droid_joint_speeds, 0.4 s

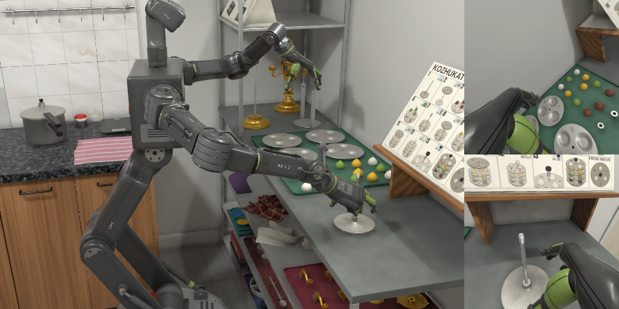R joints 79 68 -99 87 70 -21 67, 591 -357 83, 24 50 -83, 93 -38 4, 96, tips 15 -12 123, 24 105 124, 6 106 125, -10 40 67, -21 39 60. L joints 84 35 -53 101 57 -103 50, 541 162 312, 0 0 -100, -100 0 0, 96, tips 15 12 123, 21 -106 124, 4 -106 125, -13 -107 122, -28 -104 102. Torso joints 456. Base. Camera 139 -1693 800, 7 93 -37, 100 -8 -1

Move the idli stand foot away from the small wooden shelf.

[-0.06, -0.08, 0.02, -0.06, -0.12, 0.02, 0.12, 0.08, 0.001, 0.022, 0.002, 0.002, -0.031, 0.003, 0.000, -0.024, 0.000, 0.000, 0.000, 0.000, 0.000, 0.000, 0.000, 0.00, 0.00, 0.00, -0.01, 0.00, 0.00, 0.00, 0.00, 0.000, 0.000, 0.000, 0.000, 0.000, 0.000, 0.000, 0.000, 0.000, 0.000, 0.000, 0.000, 0.000, 0.000, 0.000, 0.000, 0.000, 0.000, 0.000]
